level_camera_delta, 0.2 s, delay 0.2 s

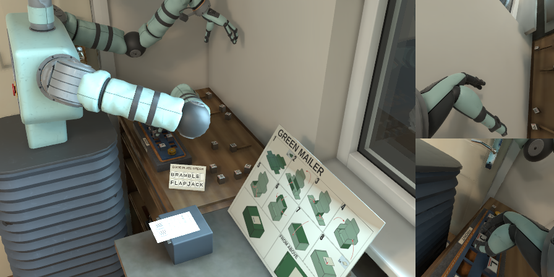R -178 853 1345, -32 94 -13, -39 0 92, 14, tips 13 27 104, 20 53 106, 5 53 105. L 42 598 1529, 11 98 18, -97 7 21, 81, tips 12 10 103, 20 -89 104, 5 -89 105. Base. Camera 933, 0 55 84, 100 0 0

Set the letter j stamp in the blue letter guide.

R500506500501501501486t502516495i499492497m500491496 L500500500t500500500i500500500m500499500 B500500500
